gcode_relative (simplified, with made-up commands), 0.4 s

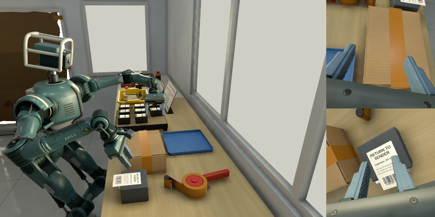R 561 -359 185, 34 25 -91, 10 -97 -23, 36. L 576 42 218, 17 -76 -63, -98 -21 -1, 78. Base. Camera 836 -1057 690, -18 91 -36, 98 19 -1

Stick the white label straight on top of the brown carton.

T1 G91 G1 X-27.0 Y-20.1 Z-15.3 A14.9 B1.2 C-3.9 S35.8
